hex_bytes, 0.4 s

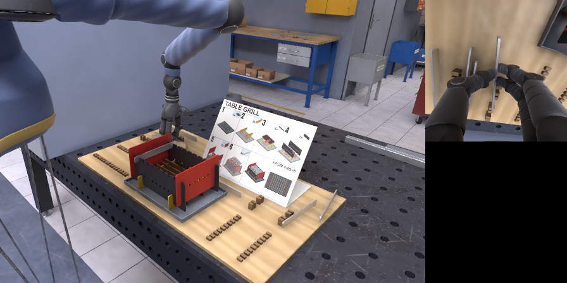R -171 647 1355, -3 100 -4, -51 -5 -86, 0, tips 0 -12 176, 15 10 178, -15 9 177. Base. Camera 725, 1 44 90, 100 -2 0

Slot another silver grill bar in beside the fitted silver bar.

986A8E4C181383340EFFF800800800800800800800800800800800800
